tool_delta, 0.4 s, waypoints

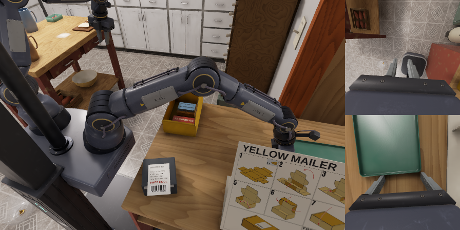R 413 693 436, 34 94 -9, -25 0 -97, 100. L -371 423 990, -18 98 11, 93 21 -30, 28. Base. Camera 710, -4 70 71, 100 5 0

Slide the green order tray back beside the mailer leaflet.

R544502516498510504500 L500500500 B500500500
